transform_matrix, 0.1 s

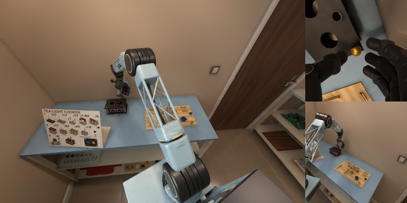R 883 26 1025, 0 -1 -100, 64 -77 0, 32, tips 0 -28 175, 30 26 178, 0 27 178, -30 26 178. Base. Camera 13 165 1756, 63 -33 -70, -46 -89 0
matrix: 0.770 0.638 -0.003 0.883 0.638 -0.770 -0.005 0.026 -0.006 0.002 -1.000 1.025; gripper: 0.032; thumb: 0.000 -0.028 0.175; index: 0.030 0.026 0.178; middle: 0.000 0.027 0.178; ring: -0.030 0.026 0.178
base: 0.000 0.000 0.000

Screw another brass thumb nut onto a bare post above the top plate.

matrix: 0.765 0.644 -0.003 0.879 0.644 -0.765 -0.006 0.023 -0.006 0.002 -1.000 1.025; gripper: 0.033; thumb: 0.000 -0.029 0.175
